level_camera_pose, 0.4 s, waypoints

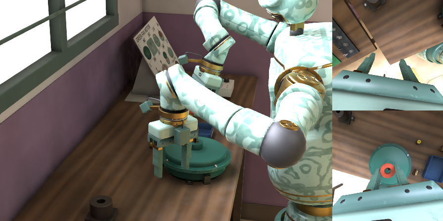R 94 605 1524, -30 95 -9, -27 1 96, 38. L 21 613 1169, -1 100 -1, 81 2 59, 68. Base. Camera 801, 0 37 93, 100 -1 0
R524651631470595491473501596038 L505653542499600499581502559068 B500500500

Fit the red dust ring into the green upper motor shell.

R525661631467594490470500595029
